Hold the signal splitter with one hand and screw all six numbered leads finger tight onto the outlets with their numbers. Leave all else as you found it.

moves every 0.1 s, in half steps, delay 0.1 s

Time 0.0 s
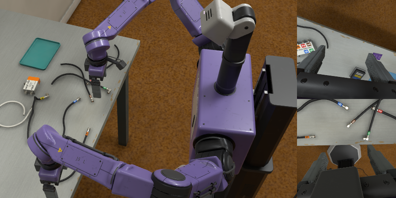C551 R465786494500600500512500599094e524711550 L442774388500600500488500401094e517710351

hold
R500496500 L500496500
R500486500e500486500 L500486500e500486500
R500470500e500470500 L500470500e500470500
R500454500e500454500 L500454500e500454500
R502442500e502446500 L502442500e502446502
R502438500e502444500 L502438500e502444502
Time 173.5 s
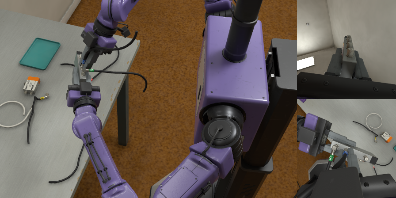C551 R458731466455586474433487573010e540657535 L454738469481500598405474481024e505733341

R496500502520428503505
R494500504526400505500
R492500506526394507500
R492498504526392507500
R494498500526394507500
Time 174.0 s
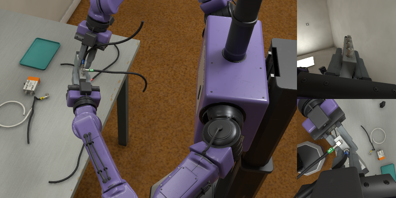C551 R457731466473590465404476514015e528670547 L453738469480500598405474481024e505733341

R494498498528394507500e440556497
R494498496528394507500
R494498496528392507500
R494498496528392507500
R496500494526392507500
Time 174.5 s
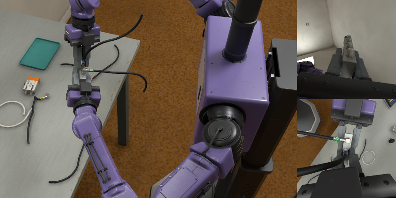C551 R455730466493595471422476442015e518678544 L453738469480500598405474481024e505733341

R498498494526400507500e460526452
R500500496518430505500
R500500498
hold
R500498500500498500500
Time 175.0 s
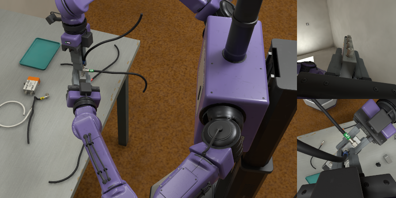C551 R455730465502599484466485407015e511683535 L453738469481500598405474481024e505733341

hold
R500500500
R502500500498506500485
R504500504492536498500
R504500506482572497500
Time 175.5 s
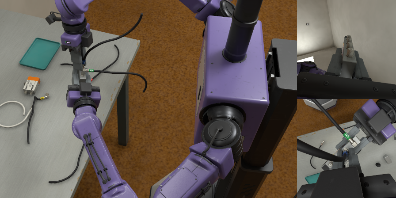C551 R455730465502598483465485408011e511683535 L453738469480499598405474481024e505733341

R506500508476596495500
R506500508472604493500
R508500506472606493500e548472546
R508500504472608493500
R508500502472606493500
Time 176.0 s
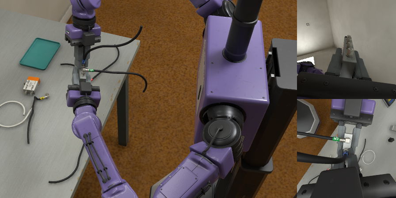C551 R456730466487594468413474458010e519678545 L453738469481500598405474482024e505733342

R508500500472606491500
R508500500472606491500
R510500498472606491500e561436469
R508500498472606493500e564432447
R508500498474600493500e561434431
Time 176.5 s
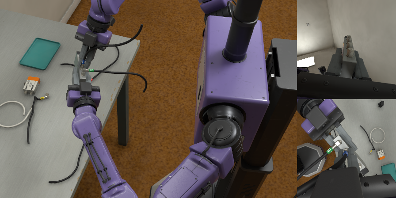C551 R457731466464588467411479540010e531667545 L454738469481500598405474482024e505733341

R506500498482570495500
R504500500490536496500
hold
hold
hold
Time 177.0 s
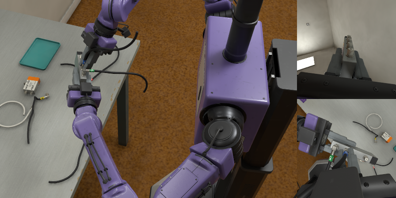C551 R458731466455585474433487573010e540657536 L454738469481500598405474481024e505733341

hold
R500498500510464502510
R498498502520428503505
R494498504526400505500
R490500506528394507500
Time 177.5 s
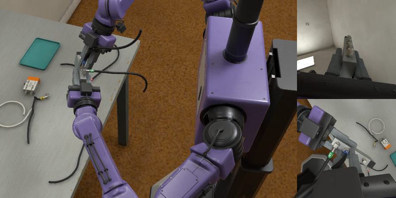C551 R458731466463588469413480546015e534664543 L454738468480500598405474481024e505733341

R492500504528392507500
R494498500528394507500
R496496496526394507500e440556499
R494498496526392507500
R494500496526392507500
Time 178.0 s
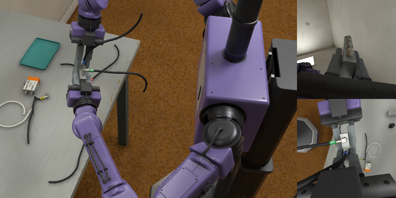C551 R456730466484593466408474472015e523675547 L454738469480500598405474481024e505733341

R494500496528394507500
R496498494528394507500
R498498492526400507500e462522448
R500498494518430505500e472518463
R500500498510464504500
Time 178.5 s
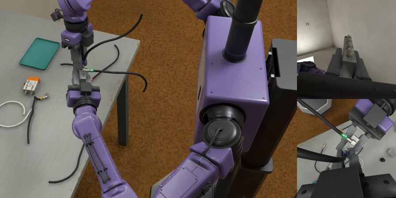C551 R455730465501598481458483411015e512682538 L453738469480500598405474481024e505733341

hold
hold
hold
hold
R502500502490538496485
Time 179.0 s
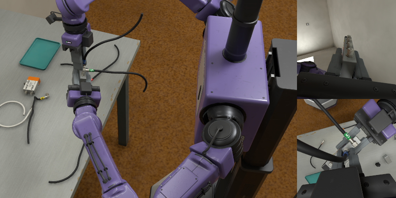C551 R455730465502599484467485407015e511683535 L453738469481500598405474481024e505733341

R502500504480574495500
R504500508474600493500
R508498508472606493500
R508498506472608493500e548472546
R508500502472608493500e550468538
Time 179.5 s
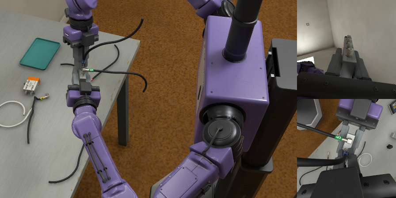C551 R455730466492595470421475444010e516679543 L453738469481500598405474481024e505733342

R508500502472608491500
R508500502474600491500
R506500502482570495500
R504498502490536496500
hold
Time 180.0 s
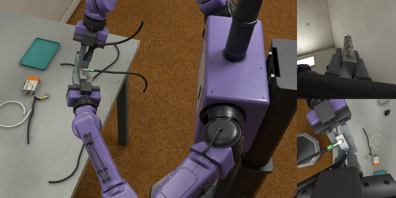C551 R457731466472589465404476515010e528670547 L454738469481500598405474481024e505733342

hold
hold
hold
R504498500496514500500
R504498500494528498500
